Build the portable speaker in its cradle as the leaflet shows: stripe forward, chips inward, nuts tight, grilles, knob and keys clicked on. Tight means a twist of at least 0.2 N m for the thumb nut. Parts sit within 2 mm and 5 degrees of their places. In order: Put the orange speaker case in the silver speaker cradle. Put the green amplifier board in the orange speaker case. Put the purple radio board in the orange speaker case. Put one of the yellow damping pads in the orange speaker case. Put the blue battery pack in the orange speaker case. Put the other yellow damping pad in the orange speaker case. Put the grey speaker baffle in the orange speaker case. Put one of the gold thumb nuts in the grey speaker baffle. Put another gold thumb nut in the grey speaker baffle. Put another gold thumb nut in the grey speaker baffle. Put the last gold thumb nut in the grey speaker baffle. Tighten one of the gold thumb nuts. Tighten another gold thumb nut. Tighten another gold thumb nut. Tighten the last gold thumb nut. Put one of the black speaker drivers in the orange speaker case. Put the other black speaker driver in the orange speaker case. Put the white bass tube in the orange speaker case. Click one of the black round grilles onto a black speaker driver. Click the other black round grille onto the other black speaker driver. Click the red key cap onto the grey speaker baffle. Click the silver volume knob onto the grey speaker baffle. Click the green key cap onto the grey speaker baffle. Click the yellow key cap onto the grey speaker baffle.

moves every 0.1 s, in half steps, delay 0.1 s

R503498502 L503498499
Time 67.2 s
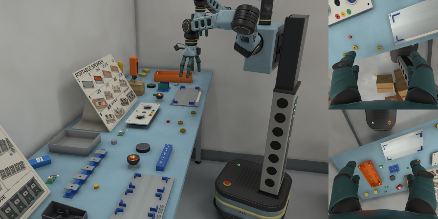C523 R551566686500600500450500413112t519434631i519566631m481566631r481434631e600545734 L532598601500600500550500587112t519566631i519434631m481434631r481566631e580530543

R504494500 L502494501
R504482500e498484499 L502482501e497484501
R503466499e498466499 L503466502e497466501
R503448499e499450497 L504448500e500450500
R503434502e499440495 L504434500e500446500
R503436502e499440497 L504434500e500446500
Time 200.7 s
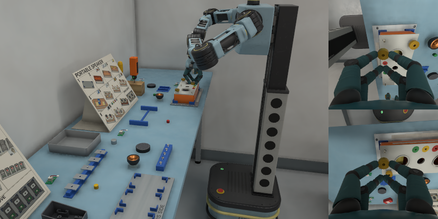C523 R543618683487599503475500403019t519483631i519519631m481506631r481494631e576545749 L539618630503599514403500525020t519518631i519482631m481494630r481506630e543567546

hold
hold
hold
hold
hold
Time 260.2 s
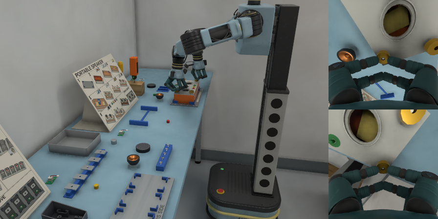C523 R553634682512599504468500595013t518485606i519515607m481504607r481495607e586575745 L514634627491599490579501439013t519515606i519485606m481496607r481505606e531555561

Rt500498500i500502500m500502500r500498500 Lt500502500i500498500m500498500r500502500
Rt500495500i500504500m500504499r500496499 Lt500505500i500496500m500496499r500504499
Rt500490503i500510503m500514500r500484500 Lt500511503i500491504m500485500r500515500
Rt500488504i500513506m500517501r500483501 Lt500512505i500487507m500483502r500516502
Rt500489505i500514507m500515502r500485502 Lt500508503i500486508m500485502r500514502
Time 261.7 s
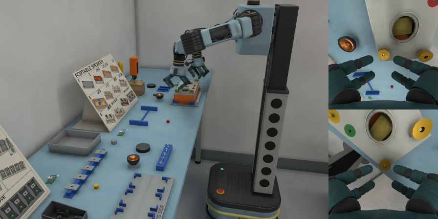C523 R551630681512599503437506577036t519474610i519526610m481525609r481475609e584573745 L516630627491599491596506472034t519525609i519474610m481475609r481525609e532554559

R480500495478368501500e484476504 L520500498517368510500e510516487
R478500494478366501500 L520500498517366510500
R480498495480366502500 L520500498518366509500
R478498494479366504500 L519500500518366509500
R478500494479366504500 L520500498518366509500
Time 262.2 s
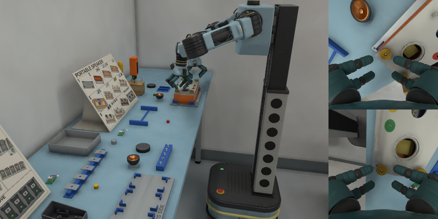C523 R547630680511599500401511495035t519475610i519526610m481525609r481475609e581568745 L519630626491599494579511560034t519525609i519474610m481475609r481525609e534558556

R478500494481366505500 L520500498516366508500
R480500495482366506500 L520500498517366506500
R479498497481366508500e485480498 L520500498519366504500
R480498495481366508500e485480498 L520500498519366504500
R479500497483366509500e485480498 L519500500520366502500
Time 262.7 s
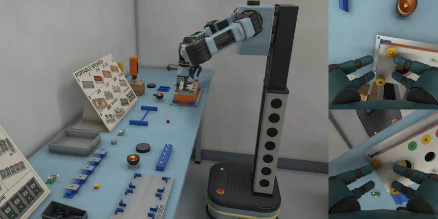C523 R542630679510599496446502416035t519475610i519526610m481525609r481475609e578565745 L523630626490600498497502600034t519525609i519474610m481475609r481525609e537563553

R480500495482366510500 L519500500520366502500
R480500495484366511500 L519500500519366500500
R478498494484366511500 L520500498519366500500
R480498495486366512500 L520500498518368497500
R480500495485366514500 L520500498518368497500
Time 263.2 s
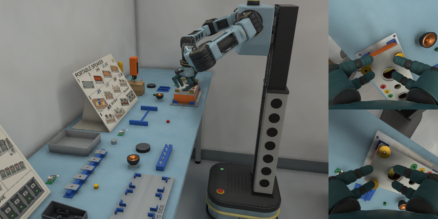C523 R538630678509599492536490407035t519475610i519526610m481525609r481475609e576562745 L526630626490599502418490556034t519525609i519474610m481475609r481525609e541569550

R479500497486366515500e487484494 L522500499519366495500
R479500497486366515500 L520500498519366495500
R480498495487366518500 L520500498519366495500
R478498494487366518500 L519500500520368494500
R480498495487376518500 L519500500519376492500e525524494
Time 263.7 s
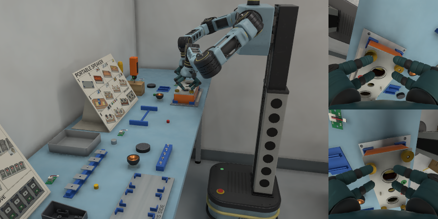C523 R533630677507599490596491475035t519475610i519526610m481525609r481475609e574560743 L530630626489599506406492467034t519525609i519474610m481475609r481525609e547575547

R483500497489394514500 L517500499516392493500
R489500498493422512500 L513500498512420496500
R494500499496454507500 L507500500507454497500
hold
hold
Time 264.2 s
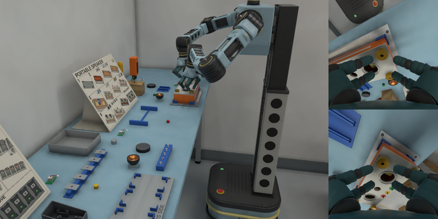C523 R530630676506599487594499535035t519475610i519526610m481525609r481475609e572559743 L532630626489599508442500418034t519525609i519474610m481475609r481525609e551579546

hold
hold
R507502504499476502500 L502500497500482500500
R509506508499454502500 L500502496500464500500
R509516508499448502500 L500506493500446500500
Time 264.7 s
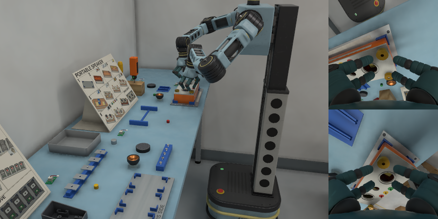C523 R530630677506599487591500542035t519475610i519526610m481525609r481475609e572559743 L532630626488599508447500415034t519525609i519474610m481475609r481525609e551580546

R508526507499460502500 L499510495500440500500
R505524503 L500518496499454502500
R503514502500490500500 L502524497499472502500
L501520498
hold
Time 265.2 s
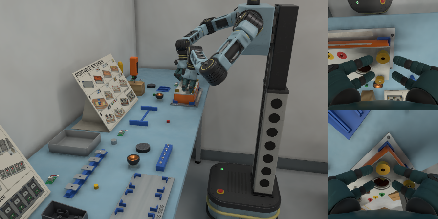C523 R531634678508599488580500561035t519475610i519526610m481525609r481475609e572560742 L532633625486599503476500403034t519525609i519474610m481475609r481525609e553583548

hold
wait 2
Rt500504500i500496499m500495500r500505500 Lt500495500i500504499m500505500r500495500
hold
Rt500504500m500495500 Lt500495500m500505500
Rt500506500i500495500m500495500r500505500 Lt500495500i500505500m500505500r500495500
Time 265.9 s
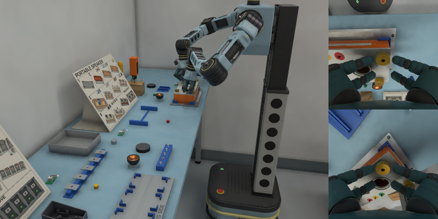C523 R531634678508599489579500561030t519477610i519523610m481522609r481478609e572560742 L532634625486599503476500403029t519522609i519477609m481478609r481522609e554583548

Ri500495500m500495500r500505500 Lt500495500i500505500m500505500r500495500
Rt500506500i500495500m500495500r500505500 Lt500495500i500505500m500505500r500495500
Rt500500499i500495500m500495500r500505500 Lt500501500i500500499m500505500r500495500
Ri500500499m500495500r500505500 Li500500499m500505500r500495500
Ri500500499m500495500r500505500 Lm500505500r500495500
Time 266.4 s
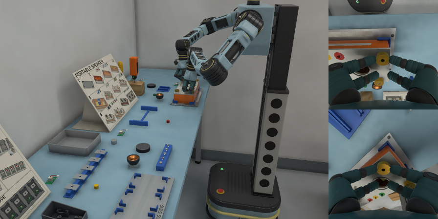C523 R531634678508599489579500561020t519482610i519519610m481515609r481484609e572560742 L532634625486599503476500403021t519517610i519480610m481485609r481516609e554583548

Rm500495500r500505500 Lm500505500r500495500
Rm500495500r500505500 L503500499m500505500r500495500
Rm500495500r500505500 Lm500505500r500495500
Rm500495500r500505500 Lm500505500r500495500
Rt500501499i500498499m500499499r500501499 Lt500498499i500502499m500501499r500499499
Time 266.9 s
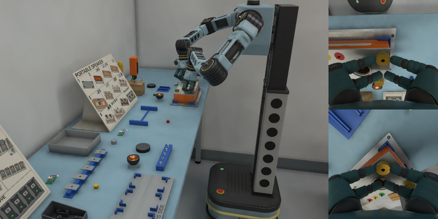C523 R531634678508599489579500561022t519481609i519519609m481508609r481491609e572560742 L532634625486599503476500403023t519519610i519480609m481492609r481509609e554583548

R501498498502508501500t500504497i500493496m500496496r500504496 Lt500495497i500507497m500504496r500496496
R495500497502548501500t500507495i500489493m500492492r500508492 Lt500493495i500511493m500508492r500492492
R488500493502594501500t500508495i500489493m500491492r500509492e505504503 Lt500493495i500512493m500509492r500491492
R481498493499632502500m500492494e509508505 Lt500493496r500491494
R477498496499648502500i500490494e509510505
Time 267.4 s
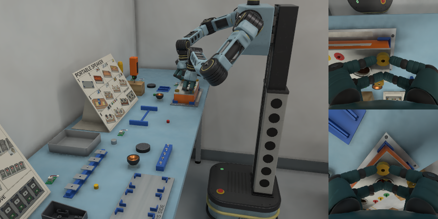C523 R530634677506599488590500543018t519482608i519517608m481505607r481494607e573560742 L532634625486599503476500403019t519517608i519482608m481495607r481506607e554583548

R476498502499656502500
R478498505500656500500 Lr500492494
R481498512500658500500
R484498516500658500500
R488498521502658501500
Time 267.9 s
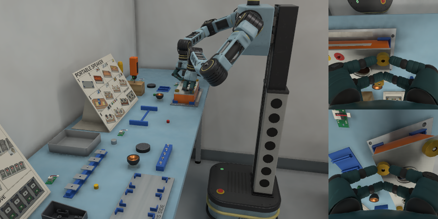C523 R525634678492599489582500442018t519483608i519517608m481505607r481494607e575563743 L532634625486599503477500403018t519517608i519482608m481495607r481505607e554584548

R491498523502658501500
R497498524502658501500e502520489
R502498524501656503500e501520487
R506498525501656503500e501522487
R512498523502658501500e502526485
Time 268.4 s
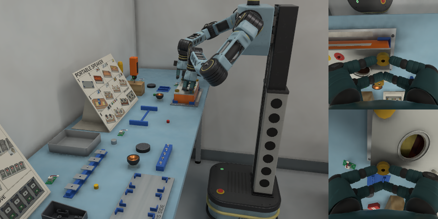C523 R523634682487599502486501401018t519483608i519517608m481505607r481494607e576568741 L532634625486599503476500403018t519517608i519482608m481495607r481505607e554584548

R518498520500658500500e503528483
R521498515500658500500
R524498510502658501500
R526498507502656501500
R528498500502656501500
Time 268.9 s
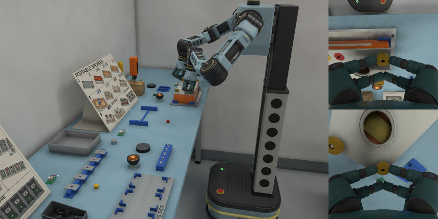C523 R526634686496599513405501467018t519483608i519517608m481505607r481494607e577574738 L532634625486599503477500403018t519517608i519482608m481495607r481505607e554584548

R526498495500656500500e513532482
R525498489500658500500e513532482
R523498486500658500500e516534481
R519498481500658500500e519536481
R515498479500658500500
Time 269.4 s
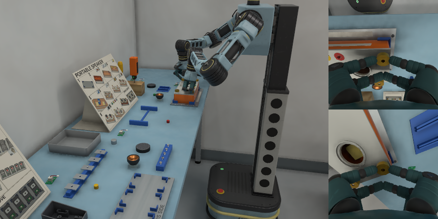C523 R532634685511599508436501577018t519483608i519517608m481505607r481494607e581582734 L532634625486599503477500403018t519517608i519482608m481495607r481505607e554584548

R509500477500656500500
R504498477500648500500
R503498483501608498500
R502498489500562500500
hold
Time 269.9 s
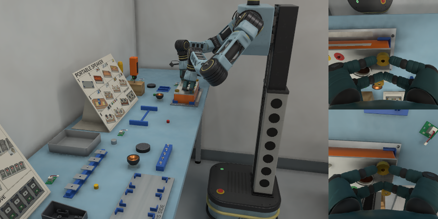C523 R533634681513599496522501598018t519483608i519517608m481505607r481494607e585588730 L532634625486599503477500403018t519517608i519482608m481495607r481505607e554584548

hold
hold
hold
R502498501t500503499i500494497m500496498r500504498 L505498508500548500500
R502498501500492500500t500499500i500499500m500500501r500499500 L510498515500596500500
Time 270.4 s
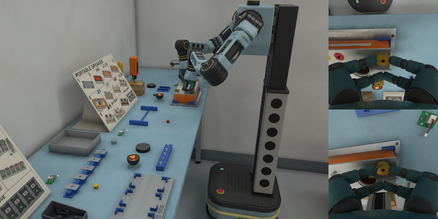C523 R533634680513599495532501595018t519483608i519517608m481505607r481494607e586589730 L532634625486599503476500403018t519517608i519482608m481495607r481505607e554584548

R502496508500454500500t500498500i500502500m500502500r500498500 L515498518500636500500
R502494515500408500500t500496499i500504499m500504499r500496499 L519498519500650500500t500494497i500511493
R501494522500374500500t500492502i500509502m500516500r500485500e473462521 L521498515500654500500e473462491
R497496524500358500500t500492503i500510502m500517501r500484501e472458523 L524498510501656498500
R493498524500352500500t500496502i500506502m500515502r500486502e473458521 L526498504501656498500
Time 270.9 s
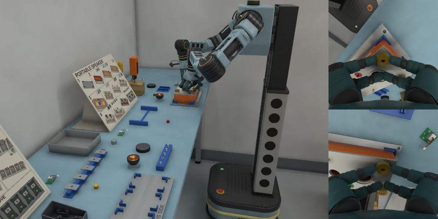C523 R533634682514599500494501600027t519478608i519521609m481510607r481489607e583586732 L534634628493599512412500452018t519517608i519482608m481495607r481505607e550578546

R489498522500350500500i500501500e475460518 L526498499501656498500
R484498519500350500500t500501499m500504501e478462517 L526498495500656500500
R480498514500350500500e481464516 L525498489500656500500
R479498508501350498500e482466515 L521498485500656500500
R479498504501350498500e485466517 L519498481500656500500
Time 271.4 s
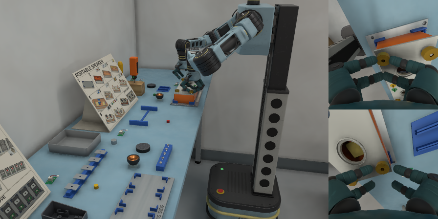C523 R530633686506599512411500545035t519474610i519526610m481525609r481475609e579578736 L540634628508599511417500555018t519517608i519482608m481495607r481505607e545572546

R479498497500350500500 L513498478500658500500
R479498492498350499500 L507498476501658498500
R481498489500350500500 L503498476500658500500
R483498485500350500500 L498498476500656500500
R488500481500348500500 L493498477500656500500
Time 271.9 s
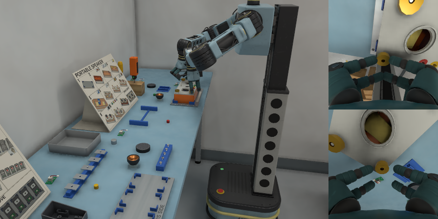C523 R525633686493599512416500445035t519475610i519526610m481525609r481475609e576572739 L542634623514599499511500599018t519517608i519482608m481495607r481505607e541567549

R492500479500348500500e493468515 L486498480498656499500
R497498477500350500500 L483498482498656499500
R503498476500350500500 L479498488500656500500
R507498476498350499500 L478498494500658500500
R511498478498350499500 L478498498500658500500
